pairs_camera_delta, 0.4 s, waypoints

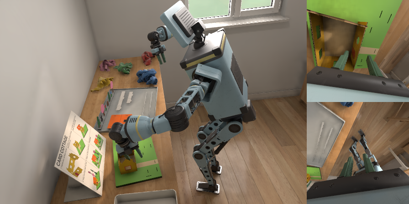R 75 -315 1843, 36 88 30, 70 -47 54, 30. L -97 303 1276, 40 75 53, 90 -44 -6, 55. Base. Camera 1036, -10 -82 -57

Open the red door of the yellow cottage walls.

R: position x=-1 y=+0 z=-1 rotation rx=-0.4 ry=+0.3 rz=-0.2 | L: position x=+4 y=+6 z=+4 rotation rx=+0.0 ry=+1.1 rz=-1.5 | base forward=+0 left=+0 turn_left=+0.0
